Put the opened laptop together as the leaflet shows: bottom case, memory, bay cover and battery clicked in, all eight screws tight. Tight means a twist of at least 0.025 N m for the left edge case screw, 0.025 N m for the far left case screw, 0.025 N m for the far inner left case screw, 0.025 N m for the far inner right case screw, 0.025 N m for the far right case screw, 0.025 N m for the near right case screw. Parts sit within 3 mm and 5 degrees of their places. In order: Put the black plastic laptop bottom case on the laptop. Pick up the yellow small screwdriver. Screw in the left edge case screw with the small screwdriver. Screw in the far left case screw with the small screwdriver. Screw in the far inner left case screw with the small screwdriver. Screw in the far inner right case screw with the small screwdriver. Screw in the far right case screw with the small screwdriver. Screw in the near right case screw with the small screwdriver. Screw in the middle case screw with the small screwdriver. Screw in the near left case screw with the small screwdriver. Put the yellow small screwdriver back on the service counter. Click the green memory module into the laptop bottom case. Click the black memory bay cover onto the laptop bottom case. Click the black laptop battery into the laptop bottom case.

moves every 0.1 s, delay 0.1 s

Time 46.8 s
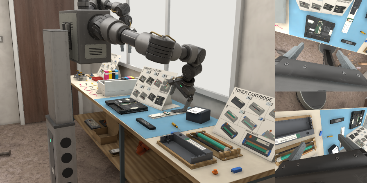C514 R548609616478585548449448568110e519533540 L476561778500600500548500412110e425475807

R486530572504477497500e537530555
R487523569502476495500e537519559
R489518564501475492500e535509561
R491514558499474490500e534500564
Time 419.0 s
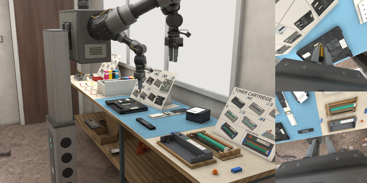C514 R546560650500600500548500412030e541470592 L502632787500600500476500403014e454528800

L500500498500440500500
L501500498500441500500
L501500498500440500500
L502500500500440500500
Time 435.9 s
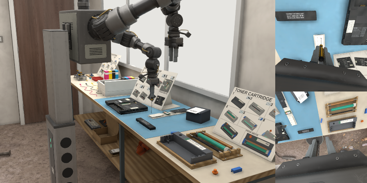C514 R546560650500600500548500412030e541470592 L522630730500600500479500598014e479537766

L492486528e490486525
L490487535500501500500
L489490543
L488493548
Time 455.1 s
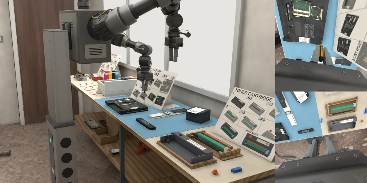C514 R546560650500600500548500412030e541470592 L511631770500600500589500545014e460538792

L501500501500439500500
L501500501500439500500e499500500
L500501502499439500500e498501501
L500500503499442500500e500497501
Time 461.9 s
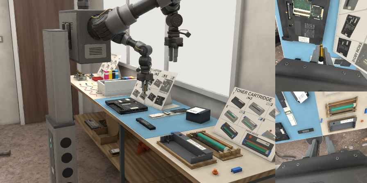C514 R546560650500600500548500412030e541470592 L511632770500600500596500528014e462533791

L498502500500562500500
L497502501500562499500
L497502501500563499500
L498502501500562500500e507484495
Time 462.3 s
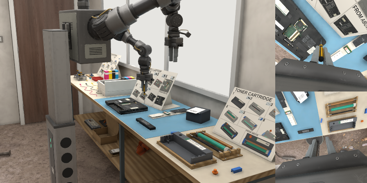C514 R546560650500600500548500412030e541470592 L510632770500600500584500446014e464527791

L498502501501562500500e507489495
L499502501501563500500e503498498
L499502501501563500500
L499502503500562500500e500503501
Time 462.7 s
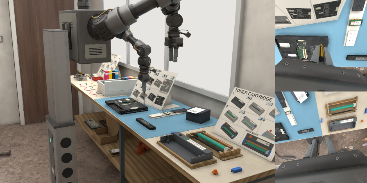C514 R546560650500600500548500412030e541470592 L510632771500600500514500401014e466523790

L500502502500562500500e499504501
L500502503500562500500e501502500
L501502503500562500500e502502499
L501502502500562500500e500502500
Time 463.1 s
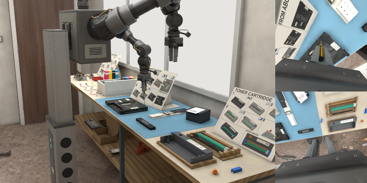C514 R546560650500600500548500412030e541470592 L510632772500600500434500425014e466522790

L501502501501558500500e501504499
L501502500501538500500
L500502501500516500500
hold
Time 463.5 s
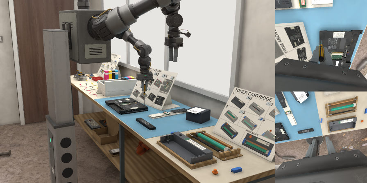C514 R546560650500600500548500412030e541470592 L510632772500600500402500479014e466523790

hold
hold
hold
hold
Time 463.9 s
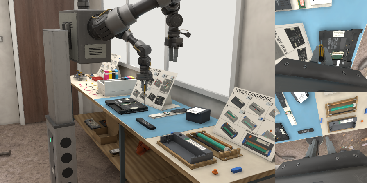C514 R546560650500600500548500412030e541470592 L510632772500600500402500481014e466523790

L500500501
L500498500501496500500
L499497500500476500500
L499498499500455500500
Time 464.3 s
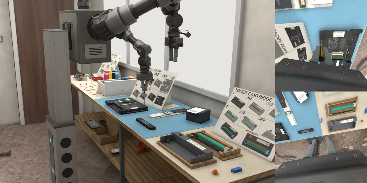C514 R546560650500600500548500412030e541470592 L510631772500600500403500475014e466523790

L498499499500442500500
L498500499500440500500
L499500499500439500500
L500500498500440500500
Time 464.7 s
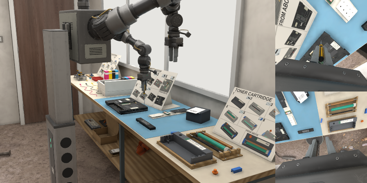C514 R546560650500600500548500412030e541470592 L509631772500600500449500414014e463527792

L500500498500439500500
L500500498500439500500
L500500498500438500500
L500500498500439500500
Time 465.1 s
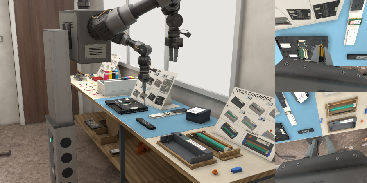C514 R546560650500600500548500412030e541470592 L510631771500600500532500405014e460534793

L501500498500439500500
L502500499500439500500e499508498
L502500500500439500500e502502498
L502500500500440500500e501499499
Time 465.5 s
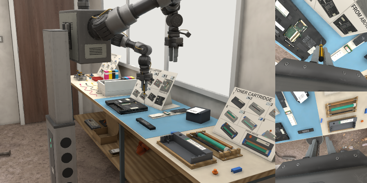C514 R546560650500600500548500412030e541470592 L510631770500600500593500462014e459539792

L502500499500439500500e500500499
L502500499500438500500e502499498
L501500500500439500500e501500499
L501500501500439500500e499500500
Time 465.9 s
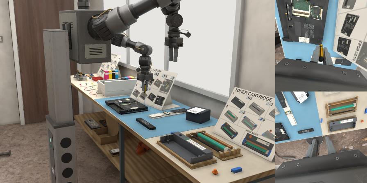C514 R546560650500600500548500412030e541470592 L511631770500600500589500546014e460539792

L501500503499440500500e499502500
L501500503499439500500e500500500
L500500502500439500500e499502500
L499501501500443500500
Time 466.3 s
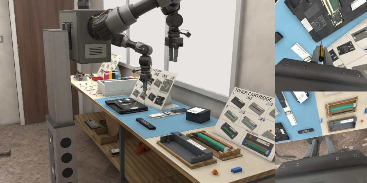C514 R546560650500600500548500412030e541470592 L511631771500600500525500597014e460539792

L499502501500462500500
L500504500500488500500
L501502500500521500500
L501502499500546500500
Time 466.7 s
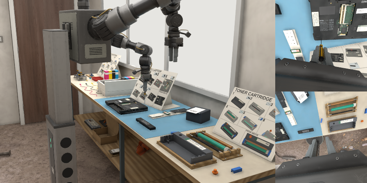C514 R546560650500600500548500412030e541470592 L511632771500600500485500599014e459541791

L501502499500559500500
L499502498501561499500
L499502499500562499500
L498502499500562499500
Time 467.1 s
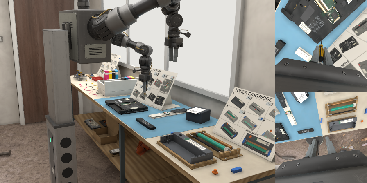C514 R546560650500600500548500412030e541470592 L511632771500600500560500580014e460538791

L499502499500563500500e506486499
L498502498501563500500
L498502500500562500500
L498502500500562500500
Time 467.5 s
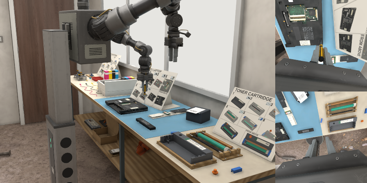C514 R546560650500600500548500412030e541470592 L510632770500600500600500507014e462532791

L498502501500563500500e505484498
L498502501500562500500
L498502501500562500500
L498502500501562500500
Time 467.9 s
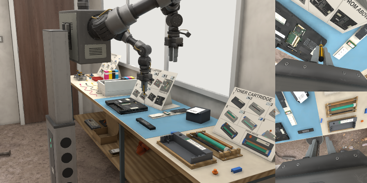C514 R546560650500600500548500412030e541470592 L510632771500600500571500430014e464527791

L499502501501563500500
L499502502500563500500e503496498
L499502502500563500500e499501501
L500502502500562500500e499504501
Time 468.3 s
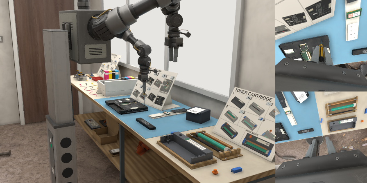C514 R546560650500600500548500412030e541470592 L510632771500600500492500400014e466522789

L500502502500561500500e501504500
L501502502500562500500e501500499
L501502502500562500500e500502500
L501502502500558500500
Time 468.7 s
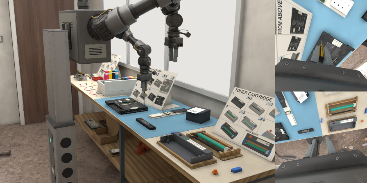C514 R546560650500600500548500412030e541470592 L510632772500600500420500441014e466523790

L501502501500538500500
hold
hold
hold
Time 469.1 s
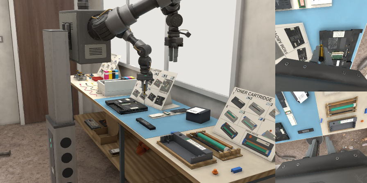C514 R546560650500600500548500412030e541470592 L510632772500600500402500480014e467522789

hold
hold
L500500501
L500498501500497500500
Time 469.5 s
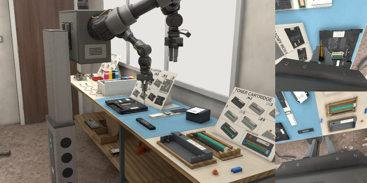C514 R546560650500600500548500412030e541470592 L510632772500600500402500480014e467522789

L499497500500477500500
L498498499500455500500
L498499499500442500500
L499500499500439500500
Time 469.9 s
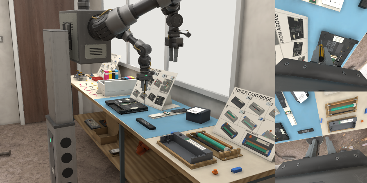C514 R546560650500600500548500412030e541470592 L510631772500600500418500443014e465523790

L499500499500439500500
L498500498500439500500
L499500498500439500500
L500500498500439500500
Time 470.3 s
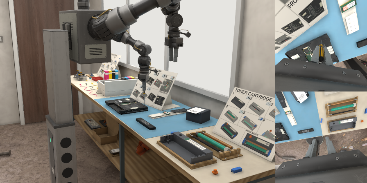C514 R546560650500600500548500412030e541470592 L509631771500600500489500401014e462529793

L501500498500439501500
L501500499500439501500
L501500499500439500500
L501500498501439500500
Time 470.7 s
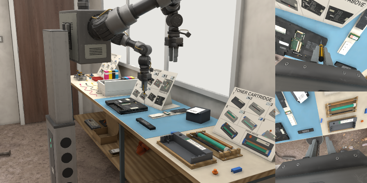C514 R546560650500600500548500412030e541470592 L510631771500600500568500427014e460535793

L501500499500439500500e501504498
L502500499500438500500
L502500500500439500500e502500498
L501500500500439500500
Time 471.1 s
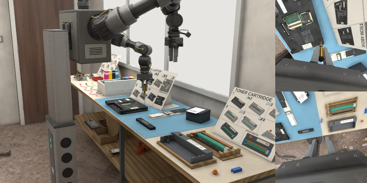C514 R546560650500600500548500412030e541470592 L511631770500600500600500504014e459539792

L501500501500440500500e502499499
L501501501500439500500
L502500501500438500500e502497499
L500500502499439500500
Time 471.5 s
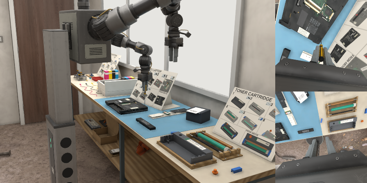C514 R546560650500600500548500412030e541470592 L511631771500600500562500578014e459539792

L501499501500439500500e499496501
L499501501500444500500
L501502501500463500500
L499504500500488500500
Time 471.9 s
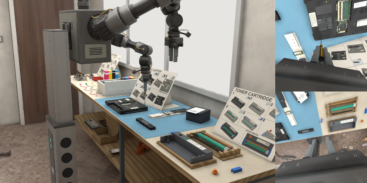C514 R546560650500600500548500412030e541470592 L511631771500600500487500599014e460539792

L500503500500521500500
L499502499500546499500e504490501
L500502499500559500500
L500502499500562500500
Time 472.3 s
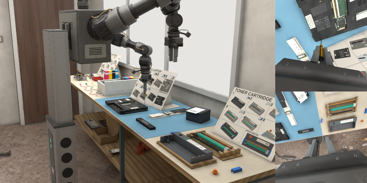C514 R546560650500600500548500412030e541470592 L511632771500600500521500598014e460539792

L499502499500562500500
L499502499500562500500
L499502499500563500500
L499502499500563500500
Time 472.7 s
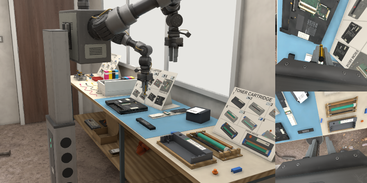C514 R546560650500600500548500412030e541470592 L511632771500600500588500548014e462534791

L497502500500563499500
L497502500500562499500
L498502500500562500500e506485497
L498502500501562500500
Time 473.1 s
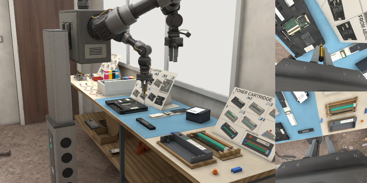C514 R546560650500600500548500412030e541470592 L510632770500600500594500465014e463529791

L499502501500562500500
L498502502500562500500
L499502502500562500500e503495498
L499502502500562500500e502500499
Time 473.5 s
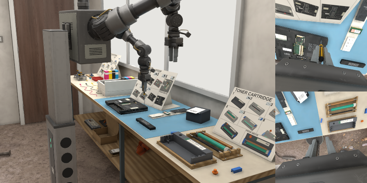C514 R546560650500600500548500412030e541470592 L510632771500600500535500406014e466523790

L500502502500562500500e500502500
L500502502500562500500e500502500
L501502502500561500500e499501500
L501502502500562500500e499501500
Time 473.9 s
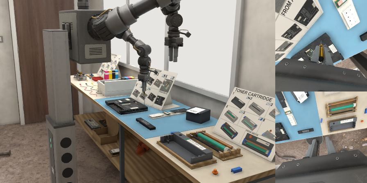C514 R546560650500600500548500412030e541470592 L510632771500600500452500412014e466523790

L501502502500562500500e501502499
L502502502500559500500e499504500
L501502500501538500500
L499502500501517499500
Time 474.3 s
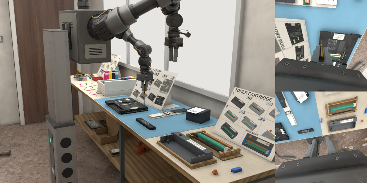C514 R546560650500600500548500412030e541470592 L510632772499600500403499474014e466523789

hold
hold
hold
hold
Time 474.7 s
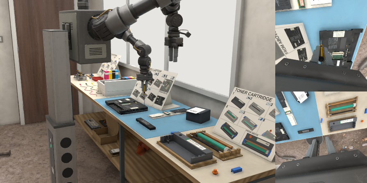C514 R546560650500600500548500412030e541470592 L510632772500600500402500481014e466523790

hold
L500500500
L500497501500496500500
L499497500500476500500
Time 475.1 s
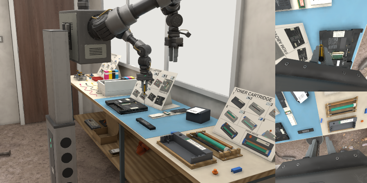C514 R546560650500600500548500412030e541470592 L510632772500600500402500480014e466523790

L499498500500454500500
L499500498500442500500
L499500499500439500500
L498500500499439500500
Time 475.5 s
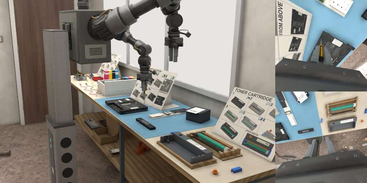C514 R546560650500600500548500412030e541470592 L510631772500600500432500426014e464526791

L499500499500440500500
L499500498500440500500
L500500498500439500500
L501500499500438500500
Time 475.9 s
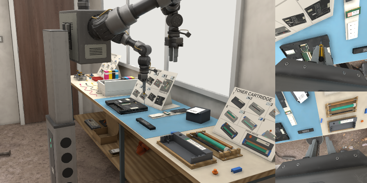C514 R546560650500600500548500412030e541470592 L509631771500600500511500401014e461532793

L501500498500439500500
L500500498500439500500
L501500499500439500500e499508498
L502500500500439500500e501502498
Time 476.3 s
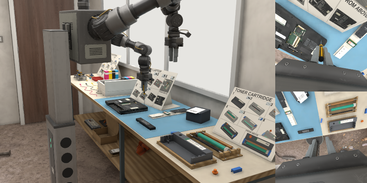C514 R546560650500600500548500412030e541470592 L510631770500600500583500444014e459538793

L502500499500440500500e503498498
L501500499500439500500e503500498
L502499499500438500500e502500498
L502500500500438500500e501502498
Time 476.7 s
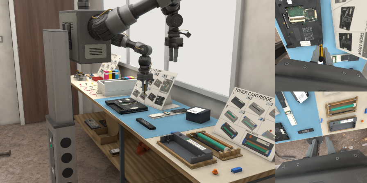C514 R546560650500600500548500412030e541470592 L511631770500600500597500525014e459539792

L501500502499439500500e501498500
L500501503499439500500
L501500502500440500500e500500500
L500501501500439500500
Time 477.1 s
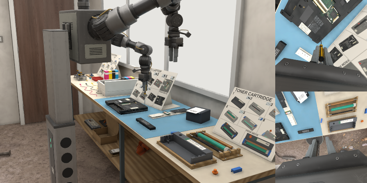C514 R546560650500600500548500412030e541470592 L511631771500600500545500589014e459539792

L501500501500442500500e500498500
L499502501500463500500
L501502500500489500500
L499503499500521500500
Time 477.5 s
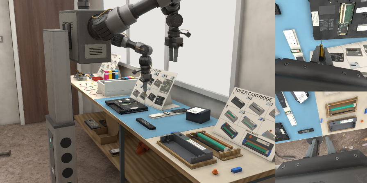C514 R546560650500600500548500412030e541470592 L511632771500600500482500598014e460539792

L499503498500545500500e504490500
L499503498500559500500
L499503498500562501500
L499503499500562501500
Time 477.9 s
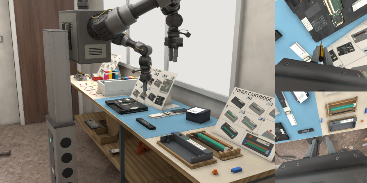C514 R546560650500600500548500412030e541470592 L511632771501600500541499591014e461536792

L499503499500563501500
L497503500500562500500
L497503500500562500500
L497503501500562500500
